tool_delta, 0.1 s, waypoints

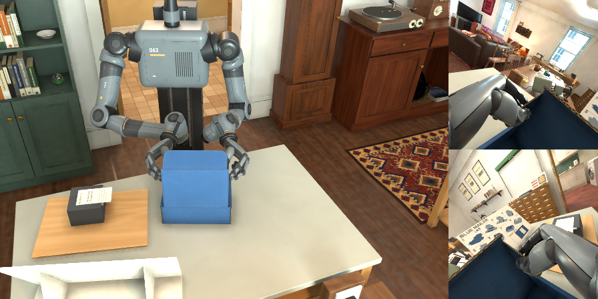R -195 855 1063, 35 41 -84, -92 -2 -39, 1, tips 18 38 123, 24 56 126, 6 54 124, -13 55 120. L 25 855 1058, -36 43 -83, -91 2 41, 0, tips 18 -37 123, 24 -54 125, 6 -52 123, -14 -43 56. Base. Camera 1829, 1 58 81, 100 -1 0

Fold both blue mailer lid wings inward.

R491490498503500499499t501512495i499487495m500497498r500500500 L490509501496500501500t502487495i499512495m500505497r500500500 B500500499
